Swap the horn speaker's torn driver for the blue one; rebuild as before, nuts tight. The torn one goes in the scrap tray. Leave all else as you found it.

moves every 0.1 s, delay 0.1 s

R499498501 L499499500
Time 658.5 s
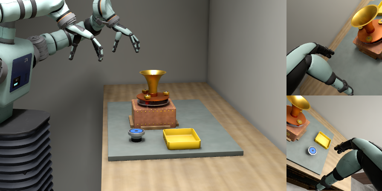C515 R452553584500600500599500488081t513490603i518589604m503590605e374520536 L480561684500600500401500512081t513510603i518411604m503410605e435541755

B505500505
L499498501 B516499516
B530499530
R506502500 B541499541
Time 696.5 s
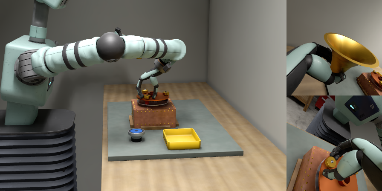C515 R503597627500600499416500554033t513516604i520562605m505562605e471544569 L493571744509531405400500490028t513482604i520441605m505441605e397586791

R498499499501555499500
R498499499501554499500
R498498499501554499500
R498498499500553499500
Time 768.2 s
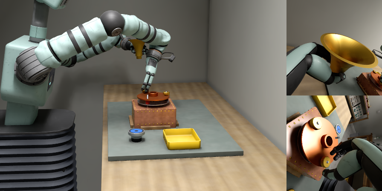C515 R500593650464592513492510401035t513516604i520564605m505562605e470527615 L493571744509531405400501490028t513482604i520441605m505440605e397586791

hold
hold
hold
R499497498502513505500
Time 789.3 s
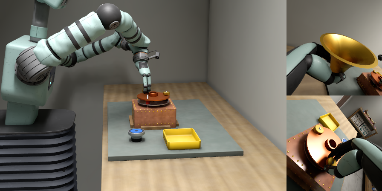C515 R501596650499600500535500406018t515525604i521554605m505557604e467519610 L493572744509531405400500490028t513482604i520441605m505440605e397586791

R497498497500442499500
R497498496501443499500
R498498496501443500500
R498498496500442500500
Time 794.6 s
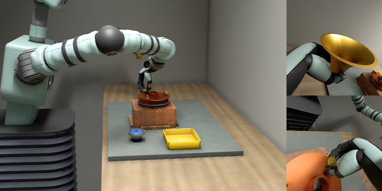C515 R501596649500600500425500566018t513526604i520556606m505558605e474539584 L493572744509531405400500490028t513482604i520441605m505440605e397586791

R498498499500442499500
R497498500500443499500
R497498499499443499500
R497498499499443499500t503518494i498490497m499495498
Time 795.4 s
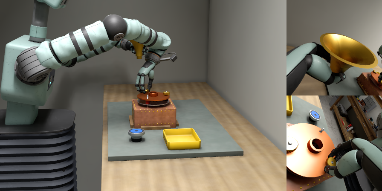C515 R501596650500600501447501415018t513524604i520554605m505556604e470527615 L493572744509531405400500490028t513482604i520441605m505440605e397586791

R497498497500442499500
R497498497500442500500
R498498497500442500500
R498498497500442499500
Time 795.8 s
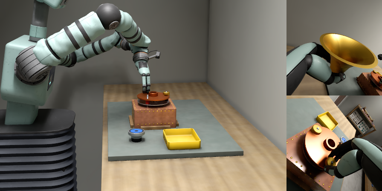C515 R501596650500600500531500405018t514524604i521555605m505556604e466518609 L493572744509531405400500490028t513482604i520441605m505440605e397586791

R498498497500442499500t499519493m501497499
R498498497500442500500
R498498497501443500500
R498498497501443500500
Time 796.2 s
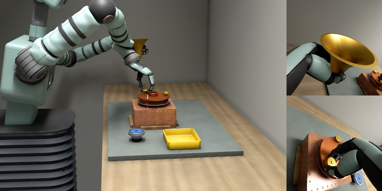C515 R500596649500600499593500463018t514524604i521555605m505556604e464515591 L493571744509531405400500490028t513482604i520441605m505440605e397586791

R498498497501442500500 Lm500507497
R498498497501443500500
R499498497501459500500
hold
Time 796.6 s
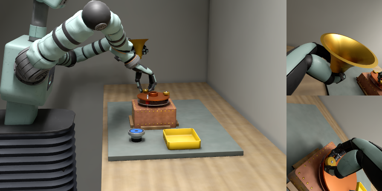C515 R500596649500600499590500543018t514525604i521556606m506557604e461520572 L493571744509531405400500490028t513482604i520441605m505441604e397586791

R499498499501496500500
hold
R499498498t499515495
Rt500507498i499495499m500498500
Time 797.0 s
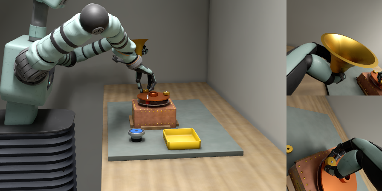C515 R500596649500600499586500551018t514525604i521556606m506557604e461521572 L493571744509531405400500490028t513482604i520441605m505441604e397586791

Rt500499500i500501500m500501500
R498498498501516500500t500499500
R498498499501540500500t499499500i500502500m500502500e505487532
R498498500501554500500t499498500i500501500m500503500
R498498501500557500500t500497500i500503500m500504500
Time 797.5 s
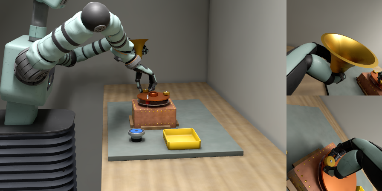C515 R501596649500600500599500514023t513523604i521558606m506558604e463517583 L493571744509531405400500490028t513482604i520441605m505441604e397586791

R498498501500558500500m500501500
R498499500500557500500m500499500
R498499499500557500500
R498500498500557500500
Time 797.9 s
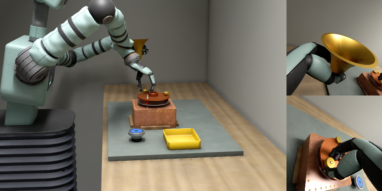C515 R501596649500600501574501432027t513520604i521561606m506559604e465516604 L493572744509531405400500490028t513482604i520441605m505441604e397586791

R499500498500557500500
R499499499500557500500t500498500i499501499m500501500
R499498499500556500500
R499499498500556500500
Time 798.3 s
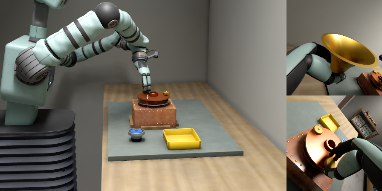C515 R500596649500600501494501400029t513519604i521561605m506559604e468523615 L493571744509531405400500490028t513482604i520441605m505441604e397586791

R499499498500556501500
R499499498500556501500t499499501i500499501m500501501
R499499498500556500500
R499499498500556500500
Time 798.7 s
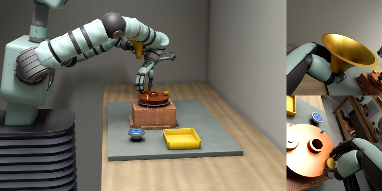C515 R501596649500600500420500440031t513518604i521562605m506561605e473532611 L493571744509531405400500490028t513482604i520441605m505441604e397586791

R499499498501556500500
R498499497501556500500
R498499497500556500500
R498499498500556499500
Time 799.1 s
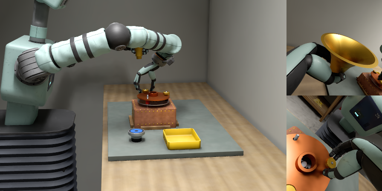C515 R501596649500600500402500522031t513517605i521561606m506561605e476539591 L493571744509531405400500490028t513482604i520441605m505441604e397586791

R498499499501557499500
R498498499502557499500e484495453
R498498499501557499500
R498498499501557499500 Lm500506498
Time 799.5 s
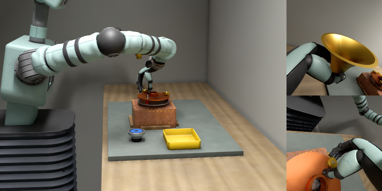C515 R501596648500600499454501589031t513517605i521561606m506561605e469537571 L493571744509531405400500490028t513482604i520441605m505441604e397586791

R498497500502554499500
R498497501501549499500e478456503
R498498500501540499500t500506500i499493500
R498497500501520499500t500507500
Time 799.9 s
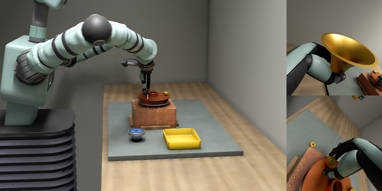C515 R501596649500600499531501595031t513518605i520561606m506561605e460520570 L493571744509531405400500490028t513482604i520441605m505441604e397586791

Rt500503499i500497499m500498499
R499499498t501506498i500497498m499496499
R499499498500491500500t501511496i499494497m499493498
R498499499500472500500t501507498i499495499m500496499
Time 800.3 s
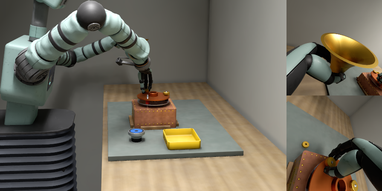C515 R500596649500600500539500592022t513524604i520557605m505559605e460520570 L493572744509531405400500490028t513482604i520441605m505441604e397586791

R499498498500456500500t500505499
R500498498500447500500t500507498i499494499m500497499
R499499499501443500500t500509498i499492498m500495499
R498498499501443500500t500510497i499491497m500494498
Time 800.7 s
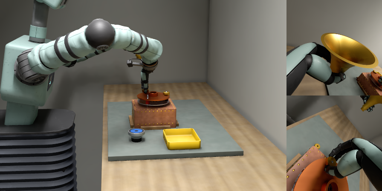C515 R501596649500600499472501596020t513525604i520557606m505558605e469536571 L493572744509531405400500490028t513482604i520441605m505441604e397586791

R498498499500443500500t500512496i499491497m500493498
R498499499500442500500t501514495i499490497
R498498499500442499500t502515495m499493498
R498498499500443499500t502517494i499490497m499492497
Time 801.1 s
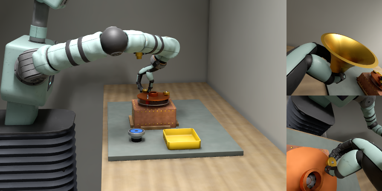C515 R501596649500600501408500540019t512525603i520556605m505557604e476539592 L493572744509531405400500490028t513482604i520441605m505441604e397586791

R497498499499443499500i499490498
R497498499499443499500
R497498499499443499500
R497498499499443499500
